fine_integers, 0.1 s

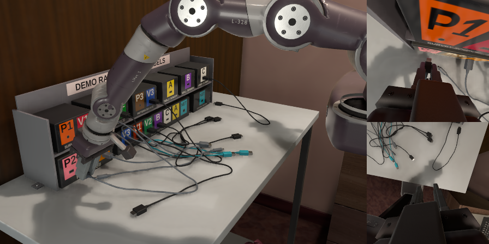R 333 -299 293, 27 11 -96, 35 -94 -1, 29. L 647 326 47, 43 -1 -90, -1 -100 1, 17. Base. Camera 42 852 490, 48 -79 -38, -85 -52 1
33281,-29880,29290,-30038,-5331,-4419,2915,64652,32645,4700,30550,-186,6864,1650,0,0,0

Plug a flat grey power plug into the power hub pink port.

33280,-29869,29293,-30035,-5329,-4405,2914,65101,32869,4793,30549,-185,6862,15,11,6,1
